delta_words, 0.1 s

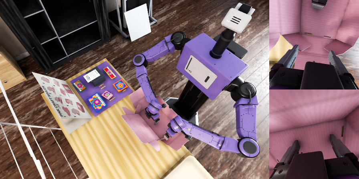R 146 1186 435, 0 100 0, -61 0 79, 94. L 266 1100 299, 4 100 3, 78 -5 62, 94. Base. Camera 2000, 2 87 50, 100 -2 0

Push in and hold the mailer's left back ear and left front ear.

R left 1 down 9 away 1 tipaway 0 L right 12 down 4 away 12 tipaway 2 tipright 2 open 1 B500500500
